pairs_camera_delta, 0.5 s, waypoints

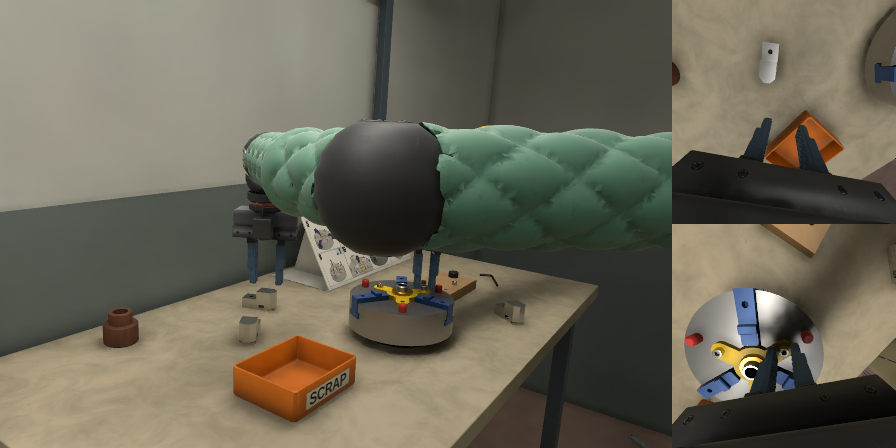R 181 119 1142, -5 98 21, 99 2 11, 20. L -122 93 982, -4 98 21, 99 6 -10, 35. Base. Camera 451, 5 -98 -21

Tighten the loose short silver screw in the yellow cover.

R: position x=+0 y=+0 z=+1 rotation rx=+3.0 ry=-61.2 rz=-13.2 | L: position x=+0 y=+0 z=+0
